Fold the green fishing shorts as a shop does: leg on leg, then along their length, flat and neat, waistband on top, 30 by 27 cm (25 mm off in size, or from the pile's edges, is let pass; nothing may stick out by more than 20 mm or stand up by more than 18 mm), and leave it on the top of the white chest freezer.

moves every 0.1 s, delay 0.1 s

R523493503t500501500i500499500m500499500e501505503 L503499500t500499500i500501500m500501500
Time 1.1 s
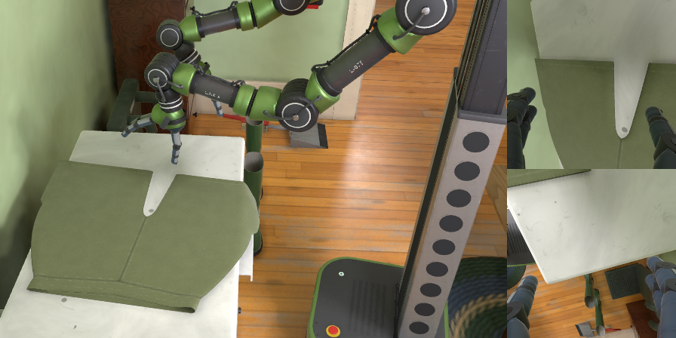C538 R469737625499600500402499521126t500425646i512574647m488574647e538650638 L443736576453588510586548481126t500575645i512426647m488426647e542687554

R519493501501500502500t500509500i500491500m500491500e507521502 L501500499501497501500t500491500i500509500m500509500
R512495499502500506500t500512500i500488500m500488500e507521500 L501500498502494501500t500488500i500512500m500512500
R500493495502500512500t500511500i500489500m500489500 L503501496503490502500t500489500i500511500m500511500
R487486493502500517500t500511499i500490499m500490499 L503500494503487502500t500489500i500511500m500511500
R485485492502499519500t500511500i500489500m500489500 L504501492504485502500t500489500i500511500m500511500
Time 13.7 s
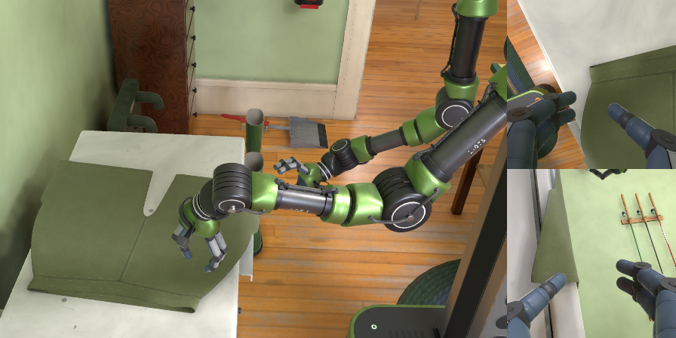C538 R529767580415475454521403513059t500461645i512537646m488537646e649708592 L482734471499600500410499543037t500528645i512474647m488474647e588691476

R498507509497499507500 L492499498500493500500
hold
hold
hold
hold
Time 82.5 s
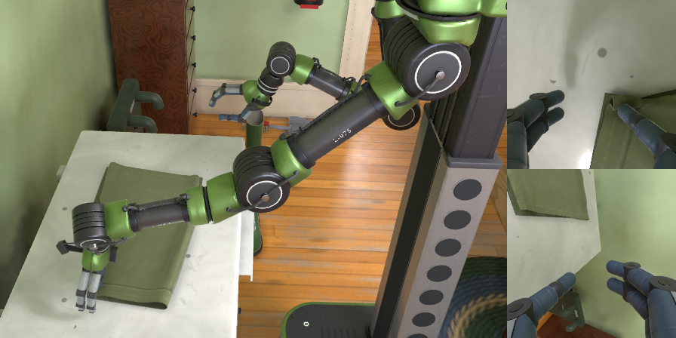C538 R487725606412547507453412504035t500473645i512526646m488525646e609708591 L423763469484596479506522597064t500541645i512460647m488460647e513682475

L501498499499500500500t500497501i500504500m500504500
L502495499498499500500t500497500i500503500m500503500
L502492499t500488499i500509499m500509499
L502490499t500497500i500502500m500502500
L502487500t500489498i500509499m500509499
L502488500t500503500i500499500m500499500
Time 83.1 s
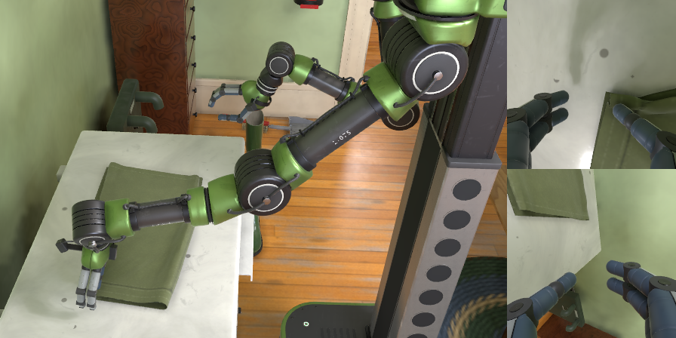C538 R486725606412547507453412504035t500473645i512526646m488525646e609708591 L423761468484596478506523597051t500533645i512466646m488466646e515684475

L502489500
L501491500t500506501
L501493500501500499500
L502495501503501497500
L506496501506501496500
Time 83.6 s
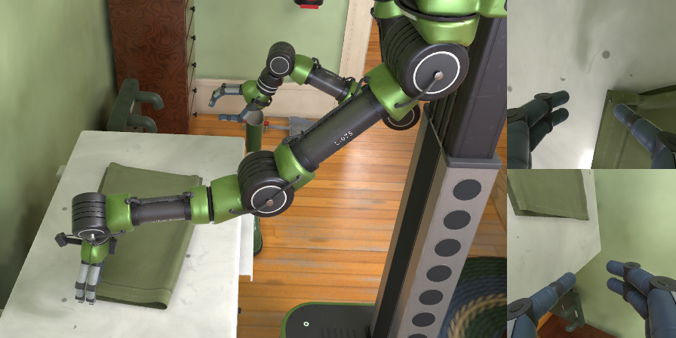C538 R487725606412547507453412504035t500473645i512526646m488525646e609708591 L424757468484596478506523597054t500536645i512465646m488465646e516685475

L510496502508501495500
L515497503509501494500
L519497505509501493500
L521497506509501493500
L522498506509501493500
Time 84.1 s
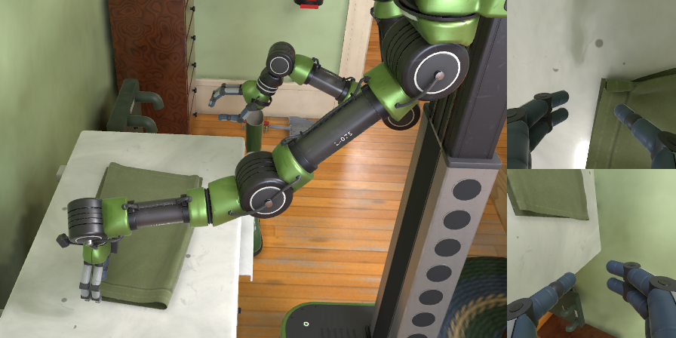C538 R487725606412547507453412504035t500473645i512526646m488525646e609708591 L428756470491599489508512599055t500537645i512465646m488465646e515684473

L521498505509501493500
L519499505509501494500
L515499504508501495500
L513500504506501497500
L511502503505501498500
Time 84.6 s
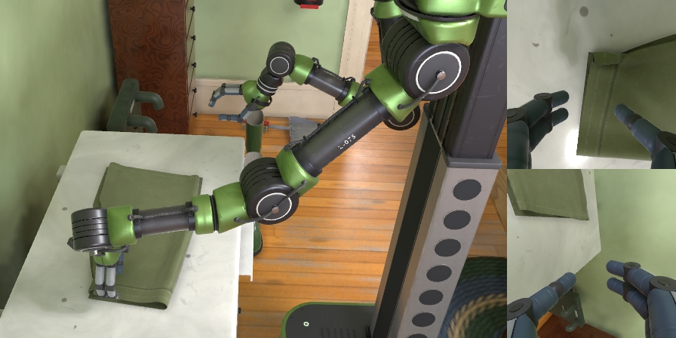C538 R487725606412547507453412504035t500473645i512526646m488525646e609708591 L436755473500600502510498599055t500537645i512465646m488465646e518686471

L510504503504501499500
L509505502504501499500
L508507502504501500500
L507508501504501500500
L507508501503501500500
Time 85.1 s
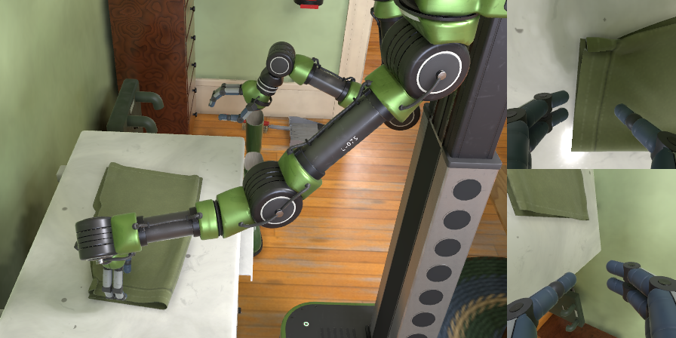C538 R487725606412547507453412504035t500473645i512526646m488525646e609708591 L440757474502600509512491599055t500537645i512465646m488465646e520687470

L505505501
L503503501501500500500
hold
hold
hold
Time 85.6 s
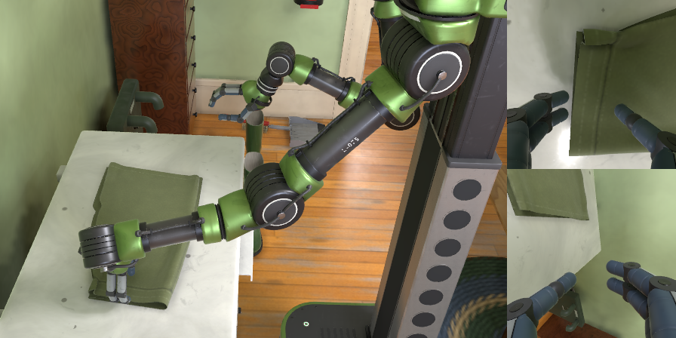C538 R487725606412547507453412504035t500473645i512526646m488525646e609708591 L441760474502599512512488599055t500537645i512465646m488465646e520688470

L501501500
L501503500
L501504501499500500500
L501505501
L501505501498501500500
L501505500
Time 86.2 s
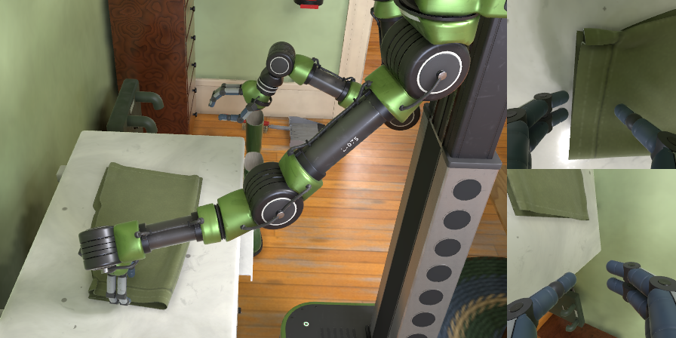C538 R487725606412547507453412504035t500473645i512526646m488525646e609708591 L441761474502599511512489599055t500537645i512465646m488465646e520687470

L500505500498500501500
L501505501
hold
hold
L501500500
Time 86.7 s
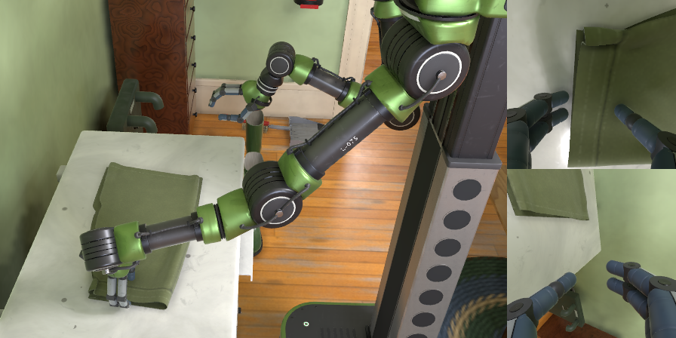C538 R487725606412547507453412504035t500473645i512526646m488525646e609708591 L441764474502600509513491599055t500537645i512465646m488465646e520687470

hold
hold
hold
L501500500
L501502500
L501504501
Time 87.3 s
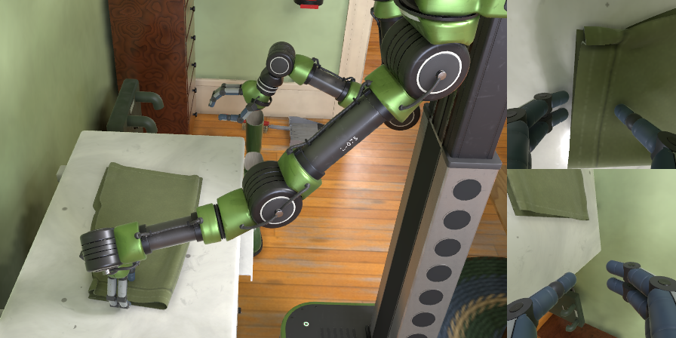C538 R487725606412547507453412504035t500473645i512526646m488525646e609708591 L441764474502600509513491599055t500537645i512465646m488465646e519687470

L501505501
L502505501
L502504501
hold
L502503501
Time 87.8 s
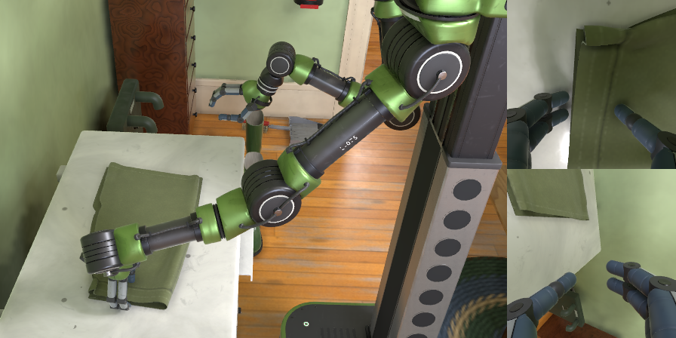C538 R487725606412547507453412504035t500473645i512526646m488525646e609708591 L441766474501600509513491599054t500537645i512465646m488465646e519686470

Li500499501m500499501
L502502500
hold
Li500498501
Lm500498501
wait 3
L502502501500500500500i500497501
L502503501499500500500
L502503501498500500500m500497501
L502503500497501500500
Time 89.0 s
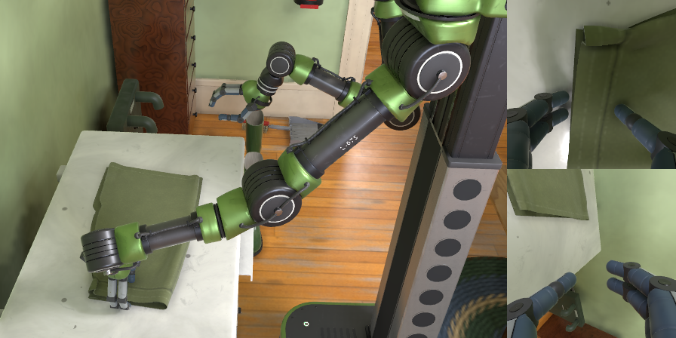C538 R487725606412547507453412504035t500473645i512526646m488525646e609708591 L441766474501600507512493599054t500537645i512465647m488465647e519687471

L502503500497501501500
Li500497500m500498500
Lm500497500
L502501500
L502502500
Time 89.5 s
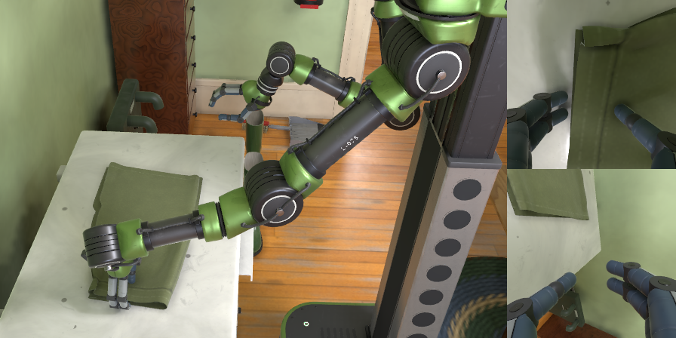C538 R487725606412547507453412504035t500473645i512526646m488525646e609708591 L441766475500600504513496599056t500537645i512463647m488464647e520688472

hold
hold
Li500499500m500499500
Li500501500
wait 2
Lt500492500i500508500m500508500
L502502502t500488500i500512500m500512500
L502502503501500499500t500488500i500512500m500512500
L503502504t500496499i500503499m500503499
L503502503t500486496i500510497m500509497
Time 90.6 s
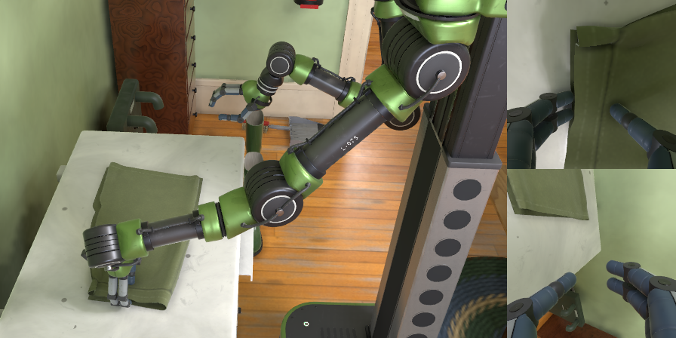C538 R487725606412547507453412504035t500473645i512526646m488525646e609708591 L441766475501600505513495599040t500530646i512472647m488473647e520688472

L503502503500499500500t500478492i500516495m500516495
L502502503t500476492i500518495m500518495
L502501504501500500500i500515496m500515496
L502501504t500492499i500508499m500508499
L502501504t500498501i500503501m500503501
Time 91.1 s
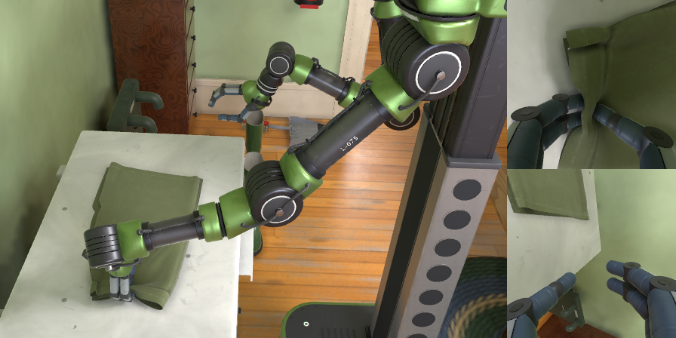C538 R486725606412547507453412504035t500473645i512526646m488525646e609708591 L441767477501600506513494599006t500510639i512487643m488487643e520688472

L502502504t500501502i500501501m500501501
Lt500502502i500500501m500500501
Lt500503502i500500501m500499501
L502502501t500504502i500499501m500499501
Lt500504503i500499501m500499501
Lt500505503i500498501m500498501
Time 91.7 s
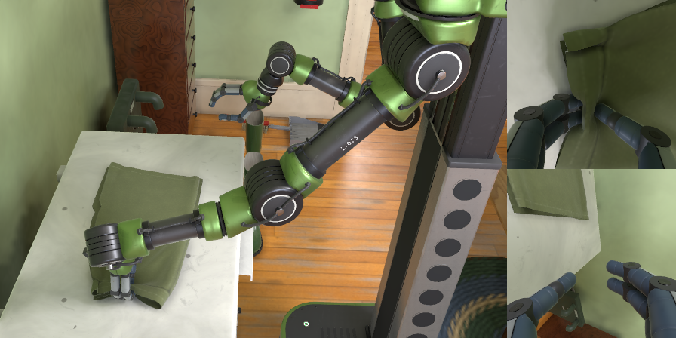C538 R487725606412547507453412504035t500473645i512526646m488525646e609708591 L441766478501600506513494599010t500512643i512485645m488485645e520688472

hold
Lm500499501
Lt500503501i500501500m500501500
L502503501501500500500t500498500i500504499m500505499
L502502501502500499500t500492497i500509497m500509497
L502502502t500489495i500512496m500512496
L502501502502500499500t500489495m500511496
L502501502502500500500t500490496
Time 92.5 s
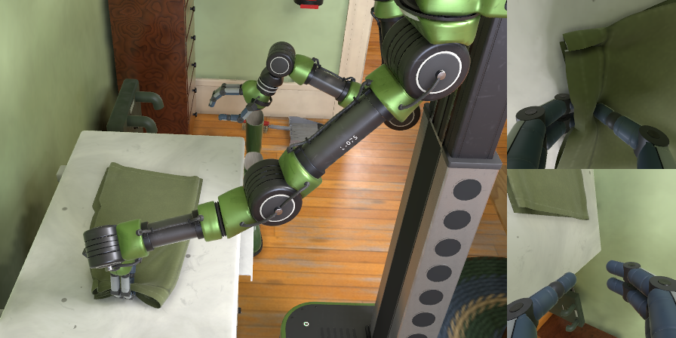C538 R487725606412547507453412504035t500473645i512526646m488525646e609708591 L441767478502600508513492599006t500510642i512487645m488487645e519687472

L502501501502500500500
L502502501502500500500
hold
hold
hold
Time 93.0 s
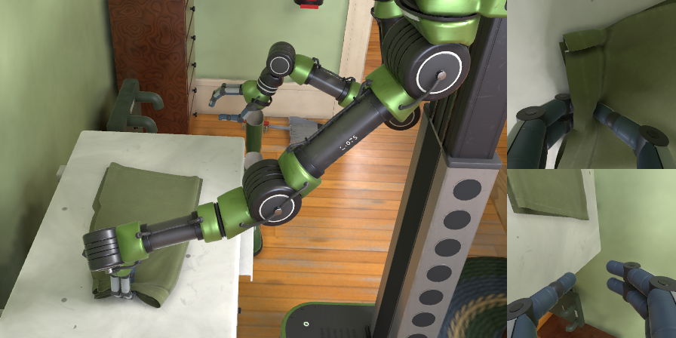C538 R487725606412547507453412504035t500473645i512526646m488525646e609708591 L441766478501599511513489599005t500510642i512487645m488488645e519687472

hold
L502501501
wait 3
L502495502
L503491503
L502486505501499500500
L502484505i500510496
L502483506
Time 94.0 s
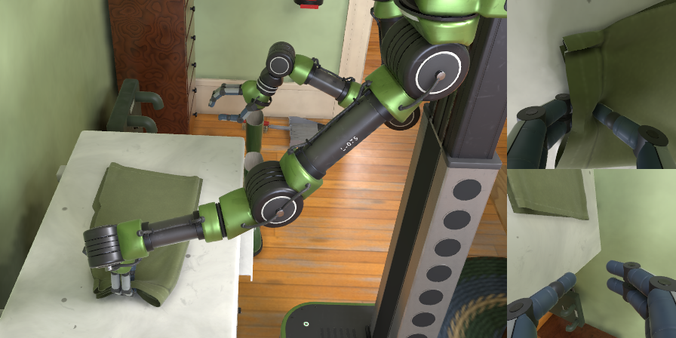C538 R486725606412547507453412504035t500473645i512526646m488525646e609708591 L442764479502599511513489599004t500509642i512488645m488488645e521688472

L502483506
L502484506501500500500
L502484507t500490496i500509497
L502484507
L501483508500499500500
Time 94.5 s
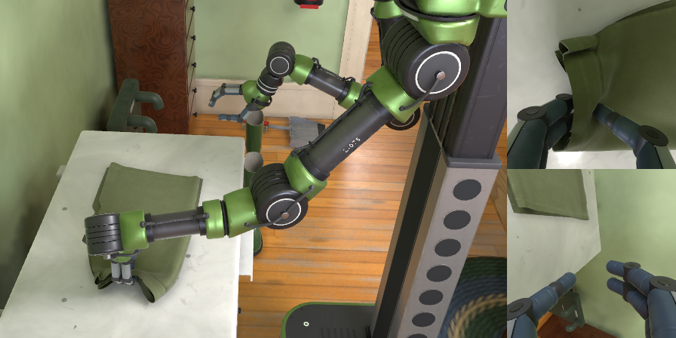C538 R487725606412547507453412504035t500473645i512526646m488525646e609708591 L442758482502599512512488598004t500509642i512488645m488488645e523691473

L502483508m500510497
L502484509501499499500i500510496
L502484509
L502484509m500510496
L502484510t500489496i500510496
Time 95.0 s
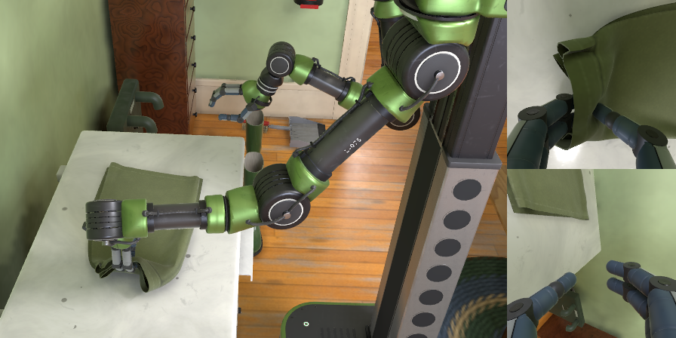C538 R487725606412547507453412504035t500473645i512526646m488525646e609708591 L442751485502599513511487599004t500509642i512488645m488489646e524692475

L502484511
L502484511
L502484511501499500500t500489495i500511496m500511496
L502484512
L502484512
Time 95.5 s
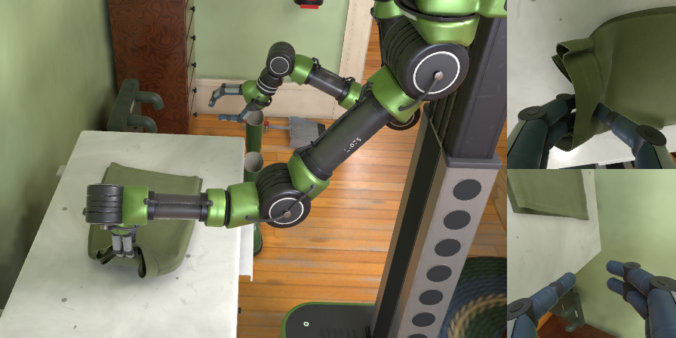C538 R487725606412547507453412504035t500473645i512526646m488525646e609708591 L442744490502599513511486598003t500509643i512488645m488489646e525693477

L502489509
hold
hold
L501498500t500488495
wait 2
Lm500512495
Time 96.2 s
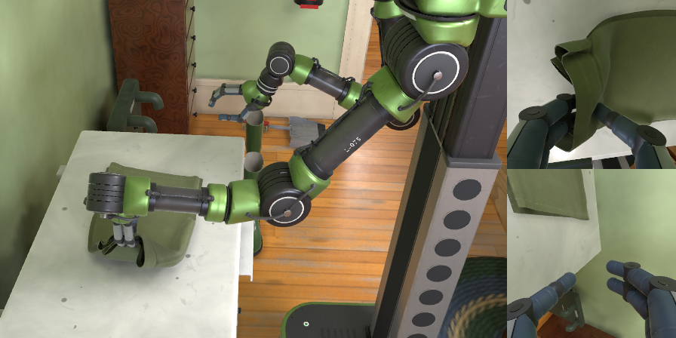C538 R487725606412547507453412504035t500473645i512526646m488525646e609708591 L443740493502599514510486598003t500509643i512488646m488489646e525693478

Li500512495
hold
L501498501
L501494505499499501500
L502489509
L502485513
L502484514499500500500
L502484515498500500500
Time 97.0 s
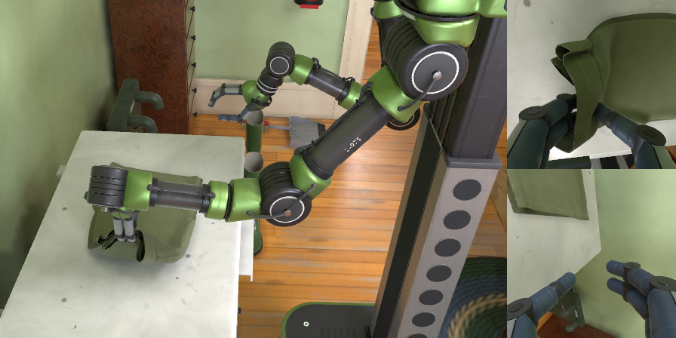C538 R487725606412547507453412504035t500473645i512526646m488525646e609708591 L443738495501599513509487599003t500509643i512489646m488489646e526694479

L502484515
L502485516
L503485516499499500500
L503485516499499501500
L503486516498499501500
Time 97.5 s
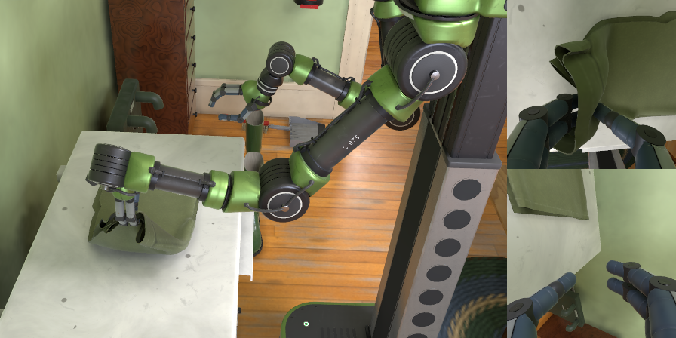C538 R486725606412547507453412504035t500473645i512526646m488525646e609708591 L443731502501599511509489599003t500509643i512489646m488489646e526693482

L502486516
L502487516
L502487517498500500500
L503487517498499500500
L503487517497499500500
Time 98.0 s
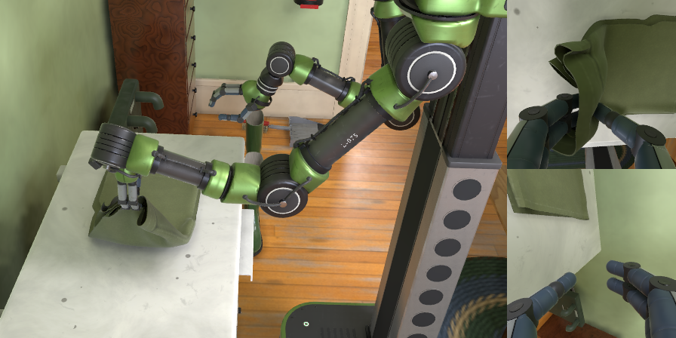C538 R487725606412547507453412504035t500473645i512526646m488525646e609708591 L443726509501600509508491599003t500509643i512489646m488489646e525693485

L503487518497499501500
L503487518
L503487519497500501500
L503488519
L503489519497499500500
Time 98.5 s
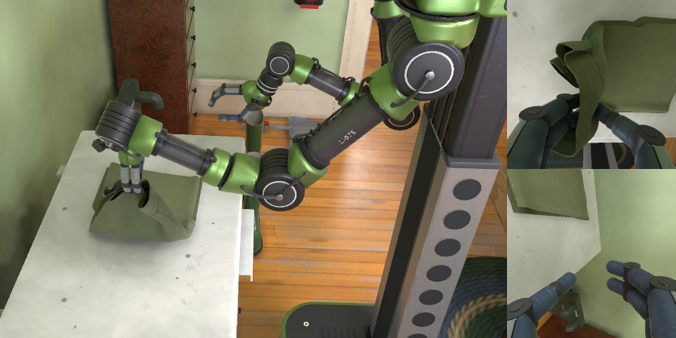C538 R487725606412547507453412504035t500473645i512526646m488525646e609708591 L444721516500600505507495600003t500509643i512489646m488489646e524692489

L503491519497499500500
L503492519497499500500
L503493520497500501500
L503493520497499501500
L503494521497499501500
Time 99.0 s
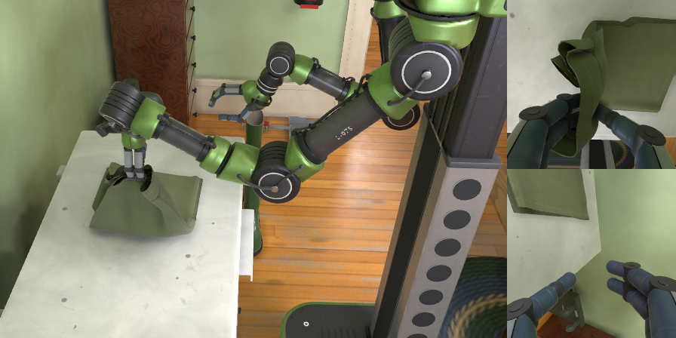C538 R487725606412547507453412504035t500473645i512526646m488525646e609708591 L444717524500600500507500600003t500509643i512489646m488489646e523691494

L503495521497499500500
L503497522496500500500
L503498522496500501500
L504501522495499501500
L504504522495499501500
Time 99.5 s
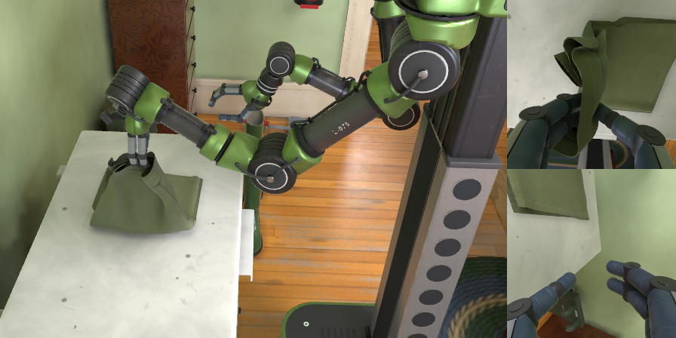C538 R487725606412547507453412504035t500473645i512526646m488525646e609708591 L445716534500600494506506600003t500509643i512489646m488489646e522689499

L503507521494499501500
L503509520494500501500
L503507514
hold
hold
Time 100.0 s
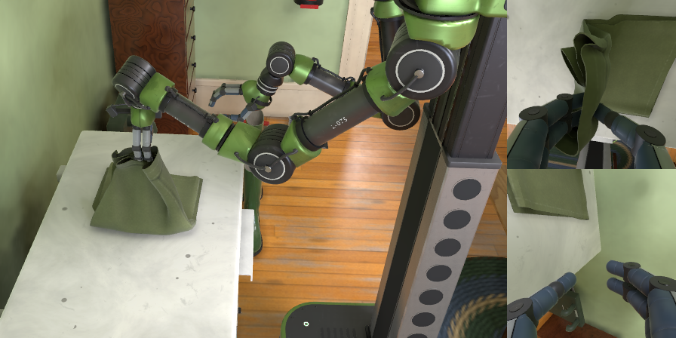C538 R487725606412547507453412504035t500473645i512526646m488525646e609708591 L445719542499599486505514599003t500509643i512489646m488489646e523688505

hold
hold
hold
hold
hold
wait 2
